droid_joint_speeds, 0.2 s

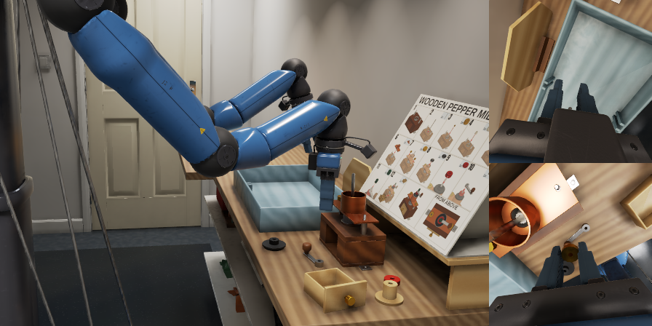R joints -26 37 72 0 -109 -131, 582 31 140, 0 0 -100, -39 -92 0, 26. L joints 18 35 86 9 -106 -91, 648 363 202, 29 -7 -96, -93 -24 -26, 25. Torso joints 774. Base. Camera 192 -1075 505, 17 96 -23, 99 -17 2

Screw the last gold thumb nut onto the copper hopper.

[0.18, 0.15, -0.14, 0.00, -0.01, -1.25, 1.00, 0.00, 0.00, 0.00, 0.00, 0.00, 0.00, 0.73, 0.000, 0.000, 0.000, 0.00]
